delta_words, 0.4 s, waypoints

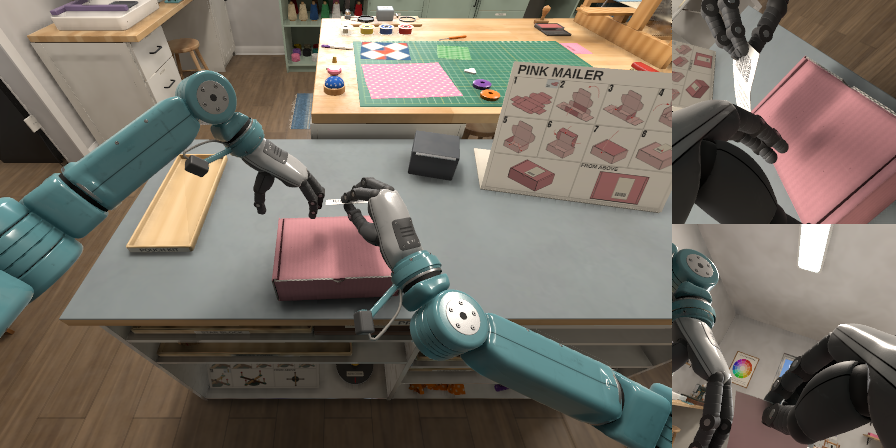R 23 330 340, -50 42 76, 3 -87 50, 0, tips 16 41 124, 21 52 125, 4 53 125. L -90 396 392, -7 100 0, -100 -7 0, 78, tips 15 0 125, 21 -93 125, 4 -94 126. Base. Head 0 48. Camera 1331, 0 74 67, 100 0 0

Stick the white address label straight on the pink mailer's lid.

R down 25 away 1 cw 1 open 1t501506498i500494498m500497498 L left 4 up 1 near 4 ccw 4 open 1t500500500i500500500m500500499 B500501500
